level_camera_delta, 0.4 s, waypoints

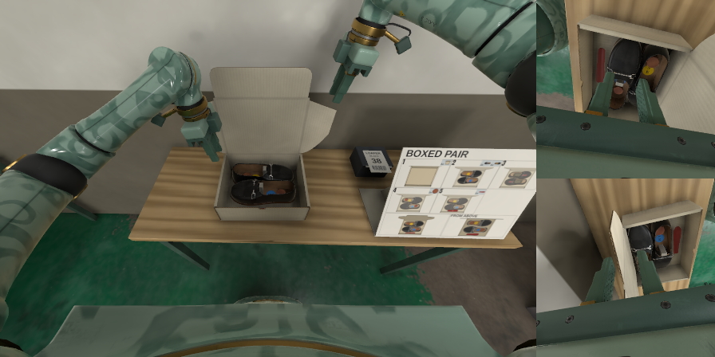R 184 252 472, -16 99 1, 1 1 -100, 30. L -148 364 362, 15 99 -4, 3 4 100, 30. Base. Head 0 53. Camera 1377, 0 80 60, 100 0 0

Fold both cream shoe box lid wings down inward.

R495505511498500502500 L401402581505497473500 B500500500
